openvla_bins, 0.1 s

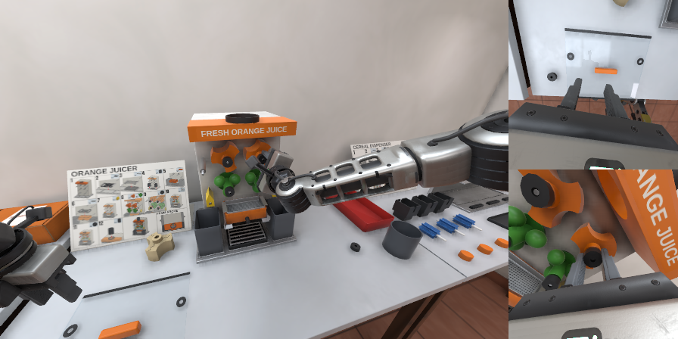R 28 -33 535, -26 -41 88, 38 -88 -30, 29. L -368 236 318, -1 83 55, 100 -4 8, 42. Base. Camera 541, 0 -91 -42

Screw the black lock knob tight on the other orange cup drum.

128 128 128 117 111 165 0 128 128 128 128 128 128 96 128 128 128
